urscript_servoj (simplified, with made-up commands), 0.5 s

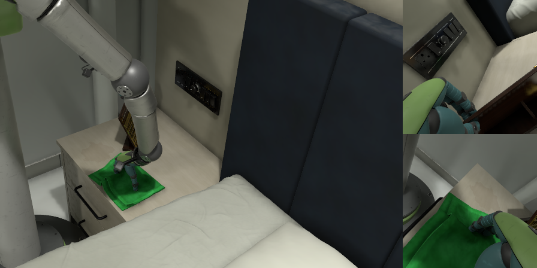R joints 41 23 -129 42 8 31 33, 340 -195 480, 0 1 -100, -4 100 1, 93, tips 16 -7 123, 21 97 126, 4 106 125, -12 107 122, -28 104 102. L joints 42 24 -98 58 74 6 -13, 519 56 601, 17 -20 -96, -64 72 -26, 3, tips 15 -37 124, 21 -54 126, 5 -55 126, -13 -52 122, -27 -51 109. Camera -282 -1161 1577, 56 56 -61, 76 -65 9
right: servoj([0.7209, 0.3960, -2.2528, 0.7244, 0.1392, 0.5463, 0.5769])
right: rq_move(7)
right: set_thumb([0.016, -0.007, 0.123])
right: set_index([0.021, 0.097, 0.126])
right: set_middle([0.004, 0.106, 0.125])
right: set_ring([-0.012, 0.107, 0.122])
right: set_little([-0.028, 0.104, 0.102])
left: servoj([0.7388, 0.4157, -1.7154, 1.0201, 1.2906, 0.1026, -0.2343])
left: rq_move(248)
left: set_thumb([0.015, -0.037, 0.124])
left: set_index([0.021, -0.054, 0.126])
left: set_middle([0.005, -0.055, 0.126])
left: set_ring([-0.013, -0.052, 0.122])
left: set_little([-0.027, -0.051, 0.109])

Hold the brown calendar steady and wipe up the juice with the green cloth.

right: servoj([0.7160, 0.3901, -2.2586, 0.7107, 0.1382, 0.5360, 0.5830])
right: rq_move(20)
right: set_thumb([0.016, -0.008, 0.123])
right: set_index([0.020, 0.092, 0.127])
right: set_middle([0.003, 0.100, 0.125])
right: set_ring([-0.013, 0.107, 0.122])
left: servoj([0.7400, 0.4142, -1.7186, 1.0177, 1.2904, 0.1033, -0.2313])
left: rq_move(255)
left: set_thumb([0.014, -0.046, 0.121])
left: set_index([0.020, -0.045, 0.122])
left: set_middle([0.005, -0.054, 0.125])
left: set_ring([-0.013, -0.051, 0.122])
